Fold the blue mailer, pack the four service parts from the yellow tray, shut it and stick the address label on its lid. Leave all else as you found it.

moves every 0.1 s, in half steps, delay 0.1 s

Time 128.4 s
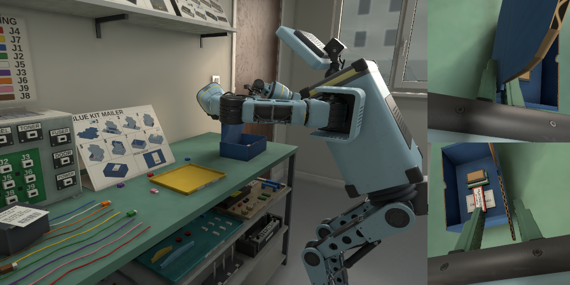C514 R545560656462570440416500554041e639545679 L513563610538571559584500446007e516530505

R540510501e539498517
R536502485e536498514 L500500500
R528500470
R518500460
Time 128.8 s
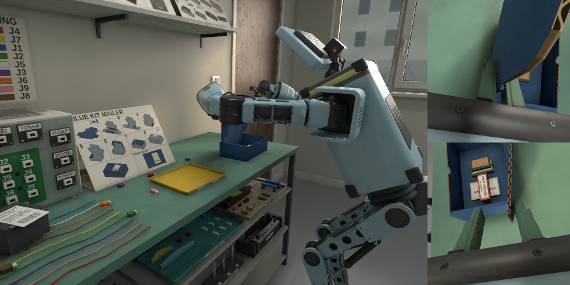C514 R552561655462571441416500554041e646545682 L514563610539571559583500444008e515530505

R508498455
R498498452
R489498454
R484498463
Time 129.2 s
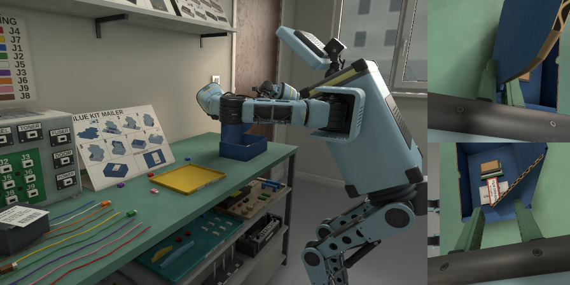C514 R553562646462571441416500554041e648546682 L513563609539571558583500444008e515530505

R487502475501498502500 L503500500503496505500
R498506484503498505500 L510502498508496511500
R510512486504498509500 L517504493514496520500e498494460
R520516486505500511500 L521506488517498527500e500490451
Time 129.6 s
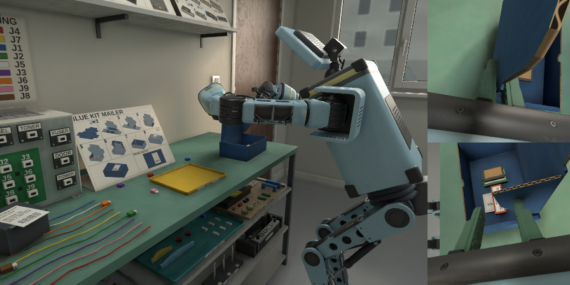C514 R552563640460571442415496553041e647548682 L515563609532571563584510447007e515530500

R522520487508500511500 L522510487519500531500e502496450
R520520486508500511500 L522512487519500531500e503498449
R520526486506500513500e536508506 L522516487519500531500
R520528486506498513500 L524518486519500531500
